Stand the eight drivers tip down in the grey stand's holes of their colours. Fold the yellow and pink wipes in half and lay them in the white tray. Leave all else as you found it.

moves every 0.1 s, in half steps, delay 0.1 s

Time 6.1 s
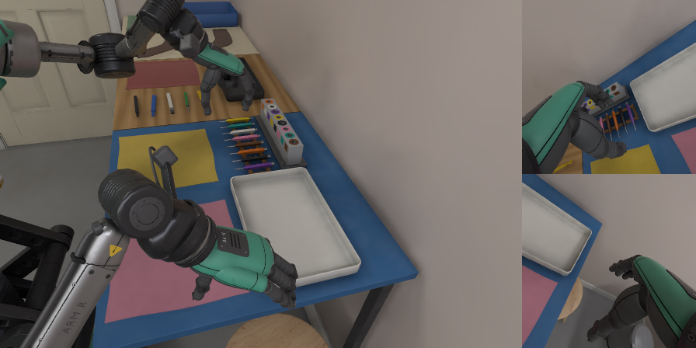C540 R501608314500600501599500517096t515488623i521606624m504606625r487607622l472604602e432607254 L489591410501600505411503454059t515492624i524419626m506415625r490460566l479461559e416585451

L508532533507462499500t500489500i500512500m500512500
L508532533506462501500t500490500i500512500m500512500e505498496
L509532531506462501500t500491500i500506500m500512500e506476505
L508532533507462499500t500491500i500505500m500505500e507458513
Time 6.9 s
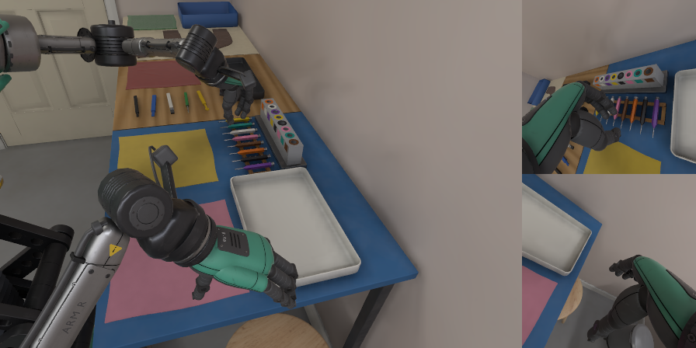C540 R501608314500600501599500517096t515488623i521606624m504606625r487607622l472604602e432607254 L493605424496599513449509414020t515472625i524437626m506436625r490460566l479461559e419574452

L509534536507462499500t500499500i500499500e517472489
L510544541507462499500e516488486
L511550544507462499500e516502481
L511556548507462499500e517516480
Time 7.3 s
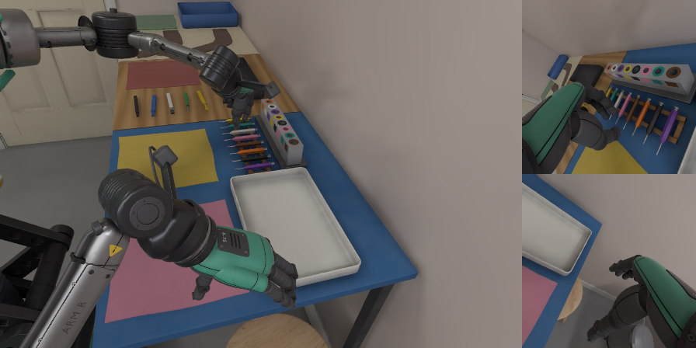C540 R501608314500600501599500517096t515488623i521606624m504606625r487607622l472604602e432607254 L495614433492598516475514404019t515470624i524436625m506437625r490460566l479461559e422571449

L513558549507462499500e517522475
L513562549506462501500
L513554545505466498500
L509542536505472498500
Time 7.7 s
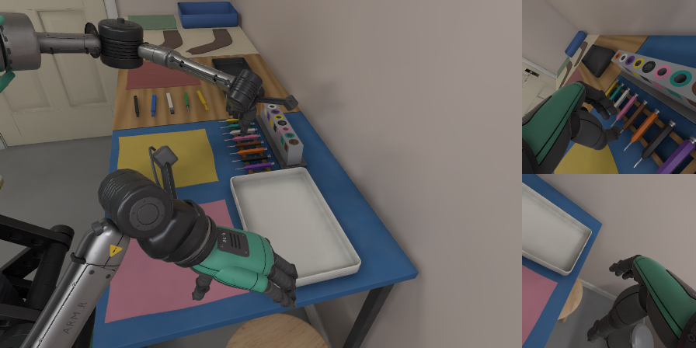C540 R501608314500600501599500517096t515488623i521606624m504606625r487607622l472604602e432607254 L497626443487598517503518402019t515470624i524436625m506437625r490460566l479461559e427576443

L504528527505480498500
L503514513
L501504503500498500500
hold
